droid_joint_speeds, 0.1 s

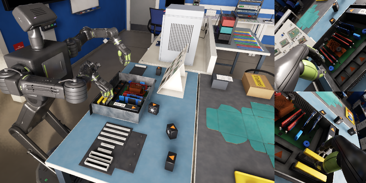R joints 90 -3 -97 114 53 -101 116, 352 102 87, 1 0 -100, 100 -1 1, 10, tips 15 32 124, 24 57 126, 6 57 125, -10 43 56, -22 42 51. L joints 89 104 -74 127 94 -65 8, 350 398 192, 1 0 -100, -96 26 -1, 13, tips 15 -33 125, 24 -61 125, 7 -61 125, -10 -40 66, -22 -39 60. Torso joints 418. Base. Camera 789 -716 745, -24 80 -56, 95 30 3

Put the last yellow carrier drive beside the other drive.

[-0.03, 0.03, -0.04, 0.03, -0.04, 0.02, 0.02, 1.00, 0.011, 0.036, -0.020, -0.003, -0.020, -0.018, -0.007, -0.026, -0.017, 0.000, 0.000, 0.000, 0.000, 0.000, 0.000, 0.00, 0.00, 0.00, 0.00, 0.00, 0.00, 0.01, 0.86, 0.000, 0.000, 0.000, 0.000, 0.000, 0.000, 0.000, 0.000, 0.000, 0.000, 0.000, 0.000, 0.000, 0.000, 0.000, 0.000, 0.000, 0.000, 0.00]
